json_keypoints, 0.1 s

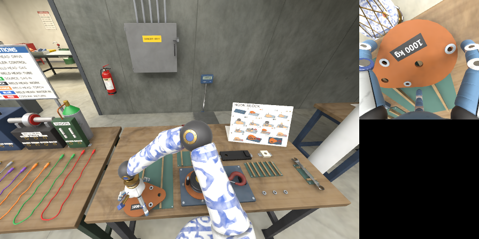R 331 360 15, 2 2 -100, 80 60 2, 142, tips 0 -93 139, 80 46 140, -81 47 140. Base. Camera 27 151 743, 80 0 -60, -1 -100 0
{"arm": {"points": [328.7, 358.0, 135.5, 266.2, 311.0, 13.6, 395.2, 409.0, 17.4], "thumb": [0.0, -93.1, 139.0], "index": [80.5, 46.5, 139.6], "middle": [-80.7, 46.8, 139.6]}, "base": [0.0, 0.0, 0.000]}

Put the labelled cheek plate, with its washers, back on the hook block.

{"arm": {"points": [328.7, 357.2, 121.3, 266.3, 310.5, -0.7, 395.4, 408.5, 3.4], "thumb": [0.0, -91.6, 140.2], "index": [75.0, 43.6, 142.7], "middle": [-74.7, 43.5, 142.4]}}
